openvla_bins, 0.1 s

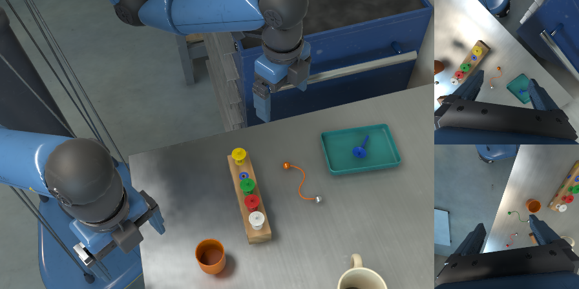R -132 157 713, 10 57 82, 72 -61 33, 94. L 125 -89 903, 10 57 82, 72 -61 33, 94. Base. Camera 1728, -10 -57 -82

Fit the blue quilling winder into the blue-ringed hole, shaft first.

128 128 128 128 128 128 255 128 128 128 128 128 128 255 128 131 126
